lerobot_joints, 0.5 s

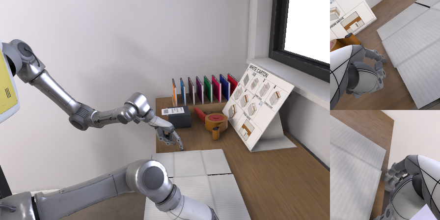R joints 43 38 -46 76 29 -60 49, 781 -294 818, 0 1 -100, 99 -10 0, 78, tips 11 4 134, 25 99 135, 7 98 135, -11 99 131. L joints 24 16 -26 96 7 -78 39, 674 167 809, -1 -8 -100, -100 -5 1, 0, tips 27 -86 101, 31 -119 131, 5 -43 70, -11 -40 63. Torso joints 751. Base. Camera 767 -741 1365, -8 92 -38, 99 5 -9
{"right_j1.pos": 42.5, "right_j2.pos": 37.5, "right_j3.pos": -45.6, "right_j4.pos": 75.8, "right_j5.pos": 29.0, "right_j6.pos": -59.7, "right_j7.pos": 49.1, "right_grip.pos": 76, "right_thumb_x.pos": 11.0, "right_thumb_y.pos": 4.3, "right_thumb_z.pos": 134.3, "right_index_x.pos": 24.6, "right_index_y.pos": 99.2, "right_index_z.pos": 135.4, "right_middle_x.pos": 6.5, "right_middle_y.pos": 98.5, "right_middle_z.pos": 135.3, "right_ring_x.pos": -10.9, "right_ring_y.pos": 99.4, "right_ring_z.pos": 131.4, "left_j1.pos": 24.4, "left_j2.pos": 15.9, "left_j3.pos": -25.6, "left_j4.pos": 96.3, "left_j5.pos": 7.5, "left_j6.pos": -77.5, "left_j7.pos": 38.7, "left_grip.pos": 0, "left_thumb_x.pos": 27.3, "left_thumb_y.pos": -85.7, "left_thumb_z.pos": 101.2, "left_index_x.pos": 30.7, "left_index_y.pos": -118.7, "left_index_z.pos": 131.1, "left_middle_x.pos": 5.3, "left_middle_y.pos": -43.3, "left_middle_z.pos": 70.2, "left_ring_x.pos": -10.9, "left_ring_y.pos": -40.3, "left_ring_z.pos": 62.9, "t1.pos": 750.6, "forward.pos": 0.0, "left.pos": 0.0, "turn_left.pos": 0.0}

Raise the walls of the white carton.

{"right_j1.pos": 43.2, "right_j2.pos": 36.5, "right_j3.pos": -47.2, "right_j4.pos": 76.5, "right_j5.pos": 27.8, "right_j6.pos": -60.5, "right_j7.pos": 51.6, "right_grip.pos": 76, "right_thumb_x.pos": 11.0, "right_thumb_y.pos": 3.5, "right_thumb_z.pos": 134.1, "right_index_x.pos": 24.6, "right_index_y.pos": 99.2, "right_index_z.pos": 134.9, "right_middle_x.pos": 6.5, "right_middle_y.pos": 99.2, "right_middle_z.pos": 135.2, "right_ring_x.pos": -11.0, "right_ring_y.pos": 99.2, "right_ring_z.pos": 131.4, "left_j1.pos": 24.1, "left_j2.pos": 15.4, "left_j3.pos": -24.5, "left_j4.pos": 96.0, "left_j5.pos": 9.5, "left_j6.pos": -76.1, "left_j7.pos": 38.8, "left_grip.pos": 0, "left_thumb_x.pos": 27.7, "left_thumb_y.pos": -85.6, "left_thumb_z.pos": 102.2, "left_index_x.pos": 30.7, "left_index_y.pos": -118.5, "left_index_z.pos": 131.2, "left_middle_x.pos": 5.6, "left_middle_y.pos": -43.3, "left_middle_z.pos": 69.4, "left_ring_x.pos": -10.9, "left_ring_y.pos": -40.4, "left_ring_z.pos": 62.9, "t1.pos": 751.7, "forward.pos": 0.0, "left.pos": 0.1, "turn_left.pos": 0.0}
